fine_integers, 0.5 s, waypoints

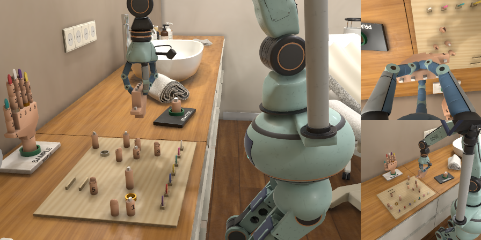R 388 90 175, 1 1 -100, 61 79 1, 15, tips 0 -9 143, 6 -2 145, -26 18 146. Base. Camera 150 1108 482, 12 -93 -36, -99 -12 -1
38815,8971,17536,10044,29722,202,1506,0,-877,14275,582,-166,14451,-2590,1838,14576,0,0,0

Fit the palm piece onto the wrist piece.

32095,-10002,19079,11074,29326,77,3585,0,1951,12135,-3386,-1956,10053,1666,-1079,11176,6,-4,1
